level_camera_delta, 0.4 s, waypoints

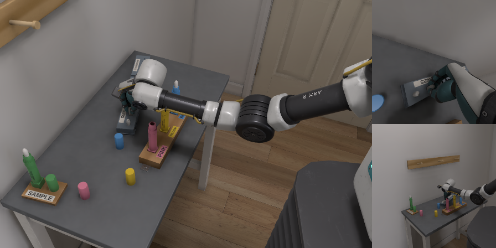R -142 782 840, 0 100 0, -63 0 77, 4, tips 15 36 124, 24 56 126, 6 53 125, -10 40 62, -21 39 56. Base. Camera 833, 4 71 71, 100 -5 0

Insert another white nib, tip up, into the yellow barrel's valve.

R536436481500500500496t501506498i499496499m500497499r500501497l500500498 B500500500
